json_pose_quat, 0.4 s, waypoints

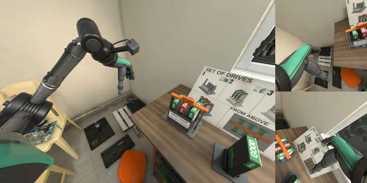R 573 -233 400, 0 1 -100, 100 0 0, 96, tips 15 -12 123, 21 106 124, 4 106 125, -13 107 122, -28 104 102. L 459 217 298, 0 0 -100, -100 0 0, 96, tips 15 12 123, 21 -106 124, 4 -106 125, -12 -107 122, -28 -104 102. Base. Head 22 28. Camera 162 31 512, 73 33 -60, 37 -93 -7
{"right": {"position": [0.573, -0.233, 0.400], "rotation": [0.004, -0.707, -0.707, -0.001], "gripper": 0.096, "thumb": [0.015, -0.012, 0.123], "index": [0.021, 0.106, 0.124], "middle": [0.004, 0.106, 0.125], "ring": [-0.013, 0.107, 0.122], "little": [-0.028, 0.104, 0.102]}, "left": {"position": [0.459, 0.217, 0.298], "rotation": [0.001, 0.707, -0.707, -0.002], "gripper": 0.096, "thumb": [0.015, 0.012, 0.123], "index": [0.021, -0.106, 0.124], "middle": [0.004, -0.106, 0.125], "ring": [-0.012, -0.107, 0.122], "little": [-0.028, -0.104, 0.102]}, "base": [0.000, 0.000, 0.000], "head": [0.385, 0.489]}

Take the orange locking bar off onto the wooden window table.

{"right": {"position": [0.571, -0.231, 0.403], "rotation": [0.000, -0.707, -0.707, 0.001]}, "left": {"position": [0.456, 0.219, 0.299], "rotation": [0.001, 0.707, -0.707, 0.000]}, "base": [0.003, -0.004, 0.009], "head": [0.384, 0.488]}
